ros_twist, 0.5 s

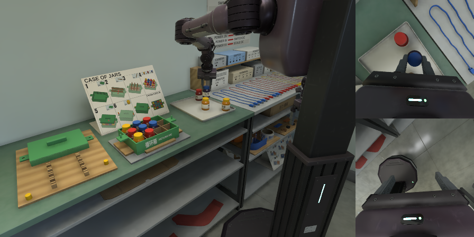R 286 -245 804, 0 0 -100, 0 -100 0, 110. L 655 175 916, 33 -9 -94, -25 -97 0, 37. Base. Camera -658 542 1349, 89 -12 -43, -15 -99 -4

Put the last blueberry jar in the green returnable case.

right_twist: {linear: {x: 0.000, y: 0.000, z: 0.000}, angular: {x: 0.00, y: 0.00, z: 0.00}}
right_gripper: {position: 0.110}
left_twist: {linear: {x: -0.138, y: 0.109, z: 0.089}, angular: {x: 0.00, y: 0.00, z: 0.00}}
left_gripper: {position: 0.000}
cmd_vel: {linear: {x: 0.000, y: 0.000}, angular: {z: 0.000}}
